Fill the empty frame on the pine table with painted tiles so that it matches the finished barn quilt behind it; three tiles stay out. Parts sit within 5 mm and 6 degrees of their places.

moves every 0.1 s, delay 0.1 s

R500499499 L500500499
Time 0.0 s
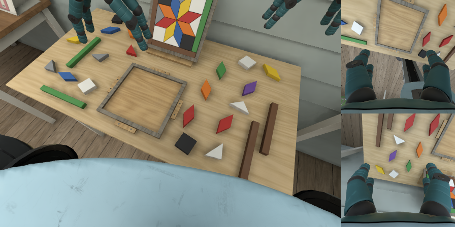C564 R573550330500600500402500518112t519434631i519566631m481566631r481434631e602509260 L470550319500600500598500482112t519566631i519434631m481434631r481566631e401510289 E510564

R500497499 L500497499
R500490499e499491501 L500490499e501491501
R500481499e499482501 L500480499e501482501
R499473498e499475501 L500473499e501474501
R499471498e499473501 L499471498e501472501
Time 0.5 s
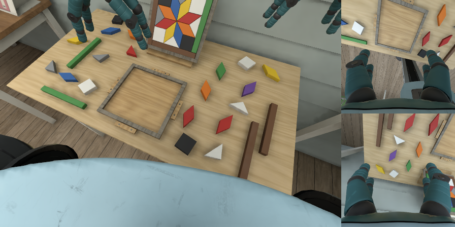C564 R573550330500600500402500518112t519434631i519566631m481566631r481434631e602507260 L470549319500600500598500482112t519566631i519434631m481434631r481566631e402508289 E510564

R499475498e500474501 L499475498e500474501
R500484499e500482501 L500484499e500482501
L500492499
hold
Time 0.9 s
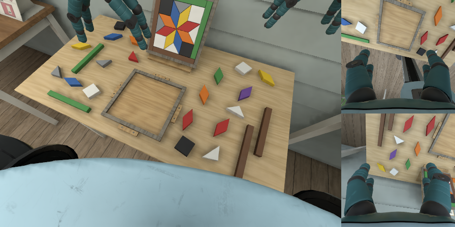C564 R573550330500600500402500518112t519434631i519566631m481566631r481434631e602509260 L470550319500600500598500482112t519566631i519434631m481434631r481566631e401510289 E510564

hold
hold
hold
E503495
E513478
